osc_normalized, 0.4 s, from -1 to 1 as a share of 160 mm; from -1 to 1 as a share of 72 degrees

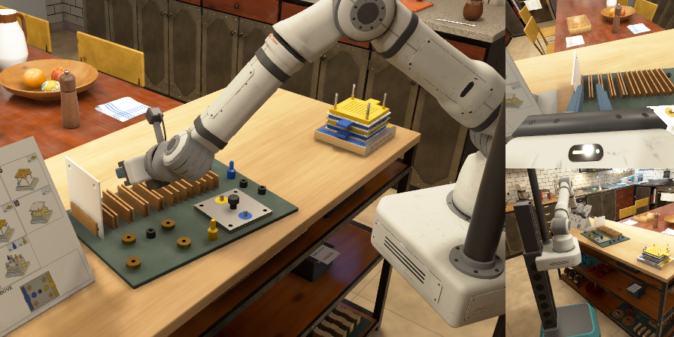R 374 646 180, 81 31 -50, 35 -94 -1, 24. Base. Camera -692 854 775, 80 -36 -48, -38 -92 5

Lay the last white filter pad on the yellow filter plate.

[-0.015, 0.123, -0.147, -0.006, -0.001, 0.000, 0.57, 0.000, 0.000, 0.000]
